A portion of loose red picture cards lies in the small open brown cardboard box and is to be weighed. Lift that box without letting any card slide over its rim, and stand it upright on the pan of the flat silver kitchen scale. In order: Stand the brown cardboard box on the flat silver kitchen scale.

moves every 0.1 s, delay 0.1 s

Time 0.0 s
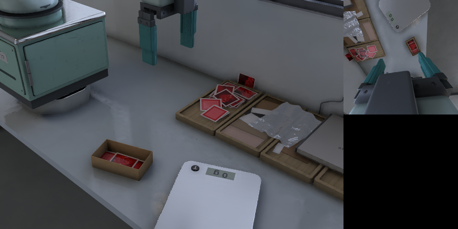C533 R499578423500600500433500426094e448468462

hold
R495506499500499500500
R488516499500497500500
R480528498500494500500
R474537497500492500500
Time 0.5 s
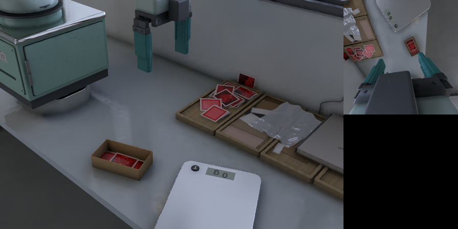C533 R495583422500600500435500424094e448469461

R472543497500491500500
R473545497500491500500
R474547497500490500500
R477546497500491500500
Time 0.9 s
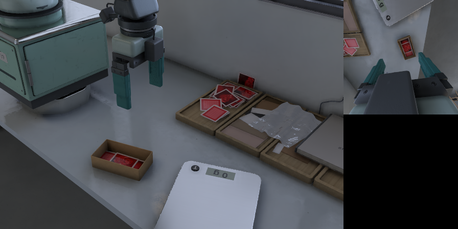C533 R483602421500600500446500416094e450474452

R479547498500491500500
R482545498500491500500
R488535499499494500500
R492523500499496500500
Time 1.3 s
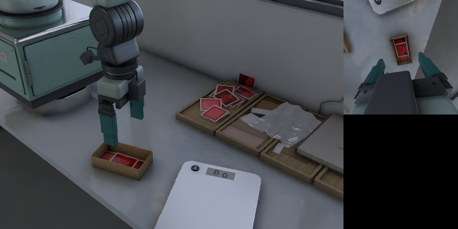C533 R475622420500600500458500409094e455485439

R496512499
R499504499
R500500500500500500500
R500500500
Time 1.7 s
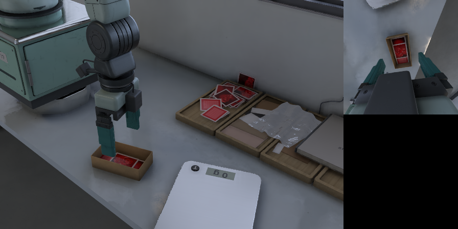C533 R473627420500600500461500408094e458489436

hold
R500506500
R500516500
R499524501
R500527501
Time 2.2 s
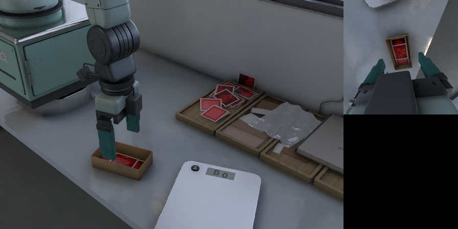C533 R473630420500600500461500408094e459492434

R500522500
R500515500
R500508500
hold
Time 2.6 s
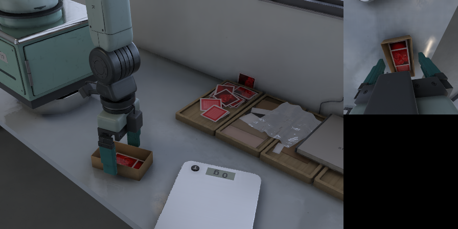C533 R473639420500600500461500408094e464500430

hold
R500500500500500500470
hold
hold
hold
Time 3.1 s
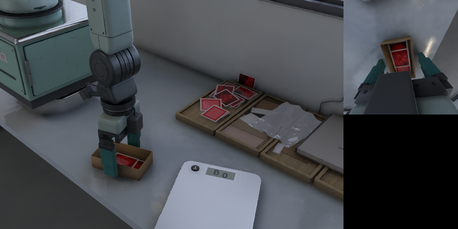C533 R473640420500600500461500408089e464501430

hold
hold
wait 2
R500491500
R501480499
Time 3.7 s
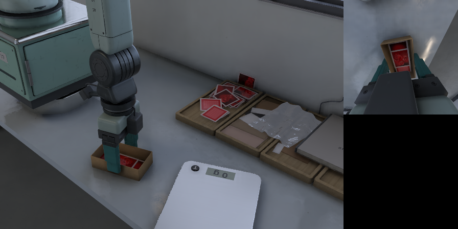C533 R473640420500600500461500408067e464501430

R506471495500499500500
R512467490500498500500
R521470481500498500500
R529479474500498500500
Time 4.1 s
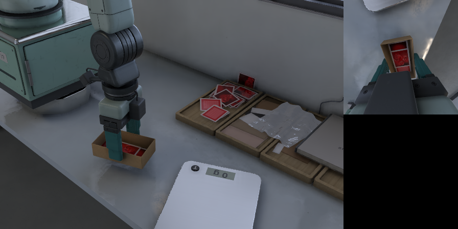C533 R476628417500600500462500407068e459492434

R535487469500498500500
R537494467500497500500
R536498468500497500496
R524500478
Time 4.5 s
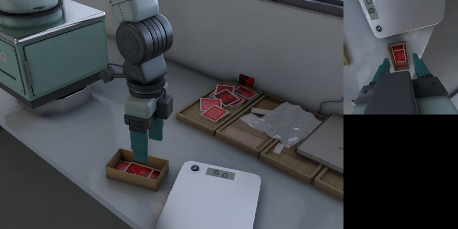C533 R490622405500600500466500406064e460493433

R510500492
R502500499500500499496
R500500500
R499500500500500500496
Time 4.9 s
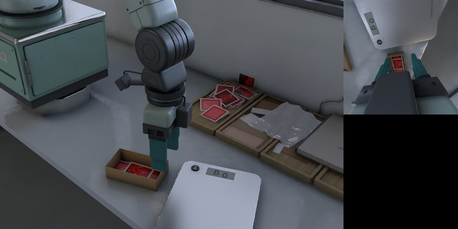C533 R497622399500600500467500406057e461497431

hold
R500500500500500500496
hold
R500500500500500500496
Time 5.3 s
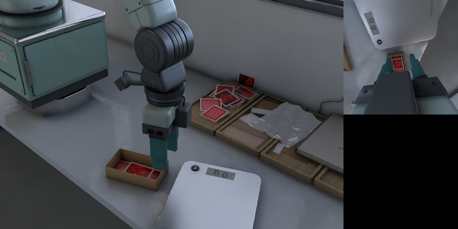C533 R497622399500600500467500406049e461497431

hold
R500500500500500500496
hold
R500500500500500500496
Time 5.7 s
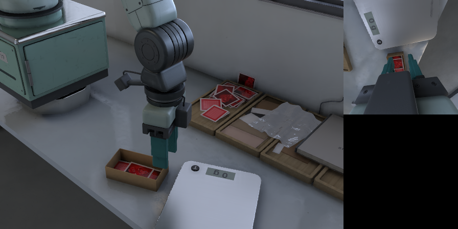C533 R497622399500600500467500406041e461497431

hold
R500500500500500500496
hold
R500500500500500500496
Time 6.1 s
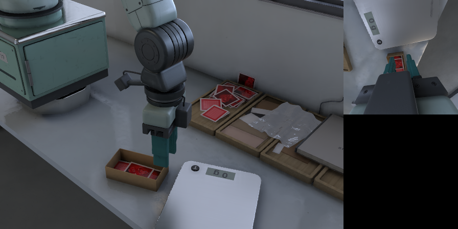C533 R497622399500600500467500406033e461497431

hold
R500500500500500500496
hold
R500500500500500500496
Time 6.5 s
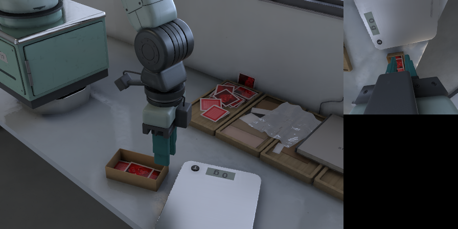C533 R497622399500600500467500406025e461497431

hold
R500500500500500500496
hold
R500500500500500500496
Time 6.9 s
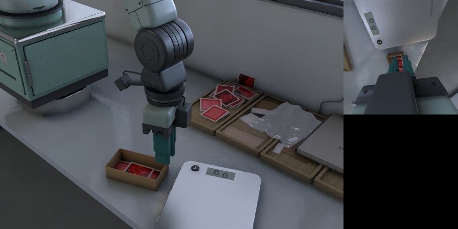C533 R497622399500600500467500406017e461497431

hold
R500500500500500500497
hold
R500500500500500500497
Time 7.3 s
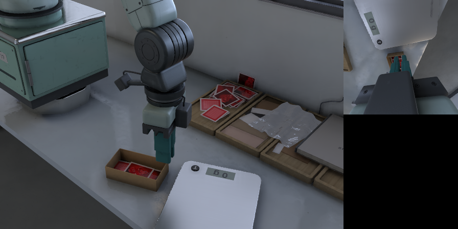C533 R497622399500600500467500406009e461497431

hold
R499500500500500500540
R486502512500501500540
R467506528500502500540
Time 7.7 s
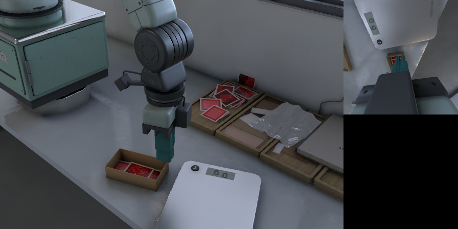C533 R497622399500600500467500406002e461497431

R463510531500502500540
R473514523500502500540
R485511513500501500540
R494505506500500500540
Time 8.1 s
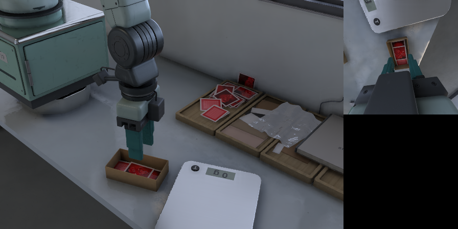C533 R484626410500600500464500407048e459493433

R499501501500500500532
R500500500
hold
hold
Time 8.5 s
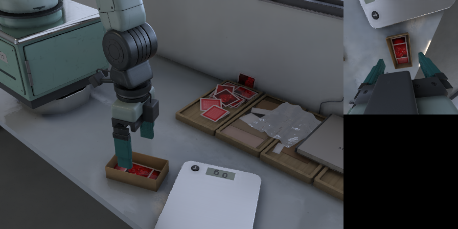C533 R482627412500600500464500407094e459493433

R500510500
R501520500
R501525500
R500524500
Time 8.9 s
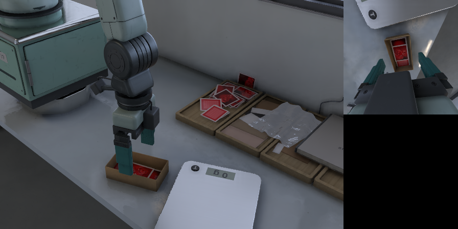C533 R482633412500600500464500407094e461496431

R500518500500500500500
R500511500
R500505500
hold
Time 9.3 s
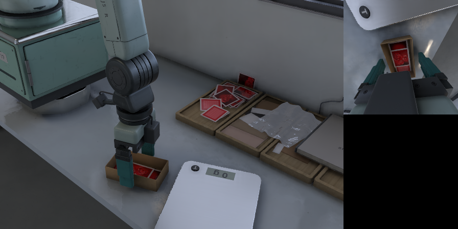C533 R482640412500600500464500407094e464503428

hold
R500500500500500500470
hold
hold
hold
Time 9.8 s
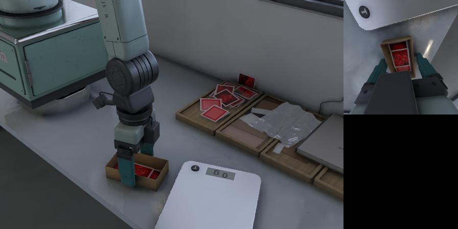C533 R482640412500600500464500407083e464503428

hold
hold
R500491500
R501480499
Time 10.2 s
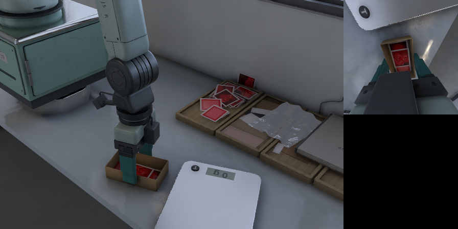C533 R482640412500600500464500407067e464503428

R507471495500499500500
R514466489
R524471481500498500500
R532481474500498500500
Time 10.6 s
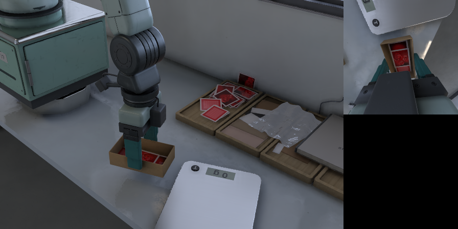C533 R487627408500600500465500406067e460495432

R536490470500498500500
R539495468500498500500
R539500469500498500500
R540502469500498500500
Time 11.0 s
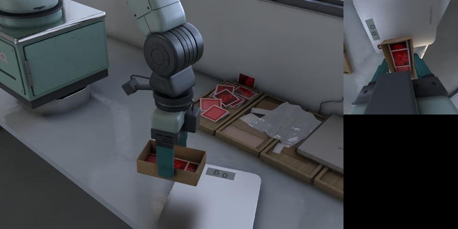C533 R503623395500600501468501405067e463500430

R537506471500498500500
R532510475499498499500
R520512484
R509511492
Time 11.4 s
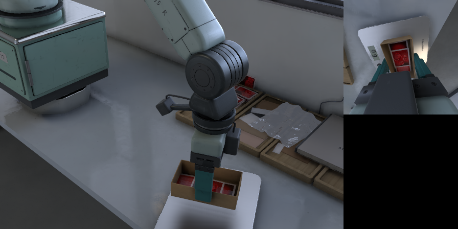C533 R517626384500600501471501404067e469514426

R503507497
hold
hold
R499508498
R497515497
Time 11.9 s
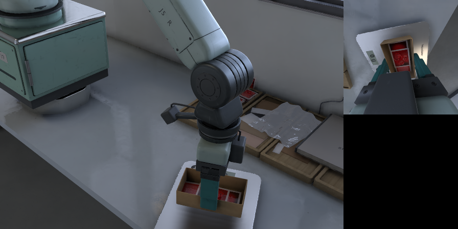C533 R519628383500600500471500404067e471519425

R497516499
R499512499
R500509500
R500505500
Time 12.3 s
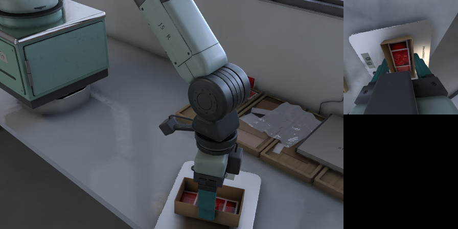C533 R518634382500600500471500404067e471523423

R500502500
hold
hold
R500501500500500500527
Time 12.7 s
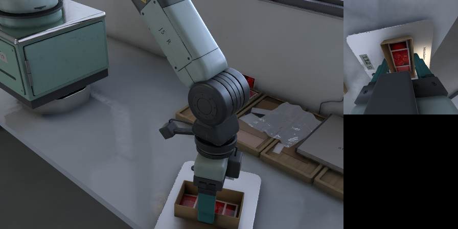C533 R518635382500600500471500404067e471524423

hold
hold
hold
hold
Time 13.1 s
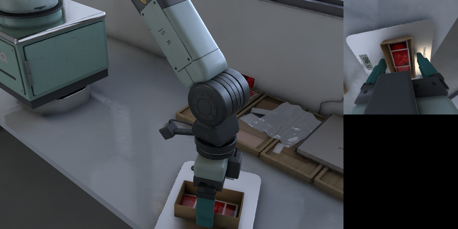C533 R518636382500600500471500404093e471524423

hold
R500495500
R500486500
R500475500
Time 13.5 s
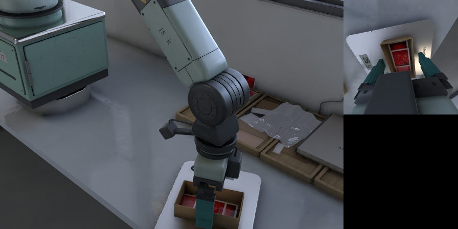C533 R518635382500600500471500404094e471524423

R500466500
R500462500
R500461500
R500466500
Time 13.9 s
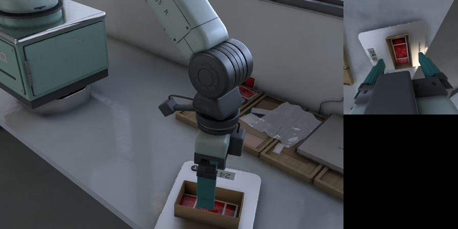C533 R518622382500600500471500404094e469514425

R500478500
R500488500
hold
hold
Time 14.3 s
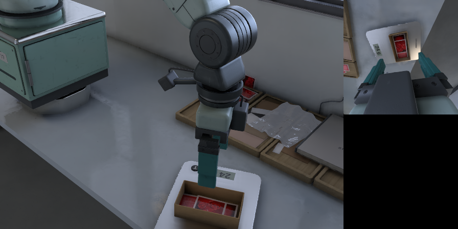C533 R518611382500600500471500404094e467508427

hold
hold
hold
hold
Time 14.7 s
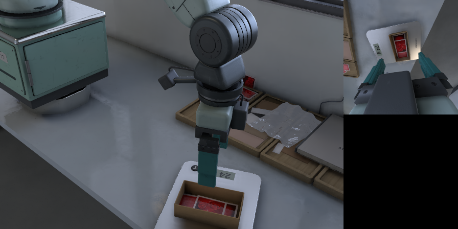C533 R518611382500600500471500404094e467508427

hold
hold
hold
hold
